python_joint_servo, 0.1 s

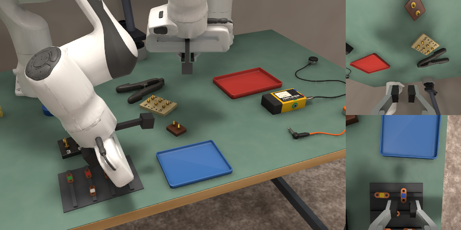R joints -23 32 24 128 26 21 73, 602 -312 48, 7 37 -93, 99 -16 0, 19. L joints 34 30 12 96 -1 79 12, 468 -55 184, -35 24 -91, -56 -83 0, 15. Camera 1119 -487 529, -72 42 -56, 52 85 -2
right.servo_j([-0.394, 0.550, 0.427, 2.239, 0.462, 0.372, 1.275])
right.gripper.move(0.019)
left.servo_j([0.598, 0.529, 0.203, 1.678, -0.019, 1.372, 0.212])
left.gripper.move(0.015)

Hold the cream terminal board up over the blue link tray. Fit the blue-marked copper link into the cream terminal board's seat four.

right.servo_j([-0.622, 0.623, 0.603, 2.218, 0.624, 0.436, 1.045])
left.servo_j([0.658, 0.672, 0.232, 1.553, -0.084, 1.518, 0.136])
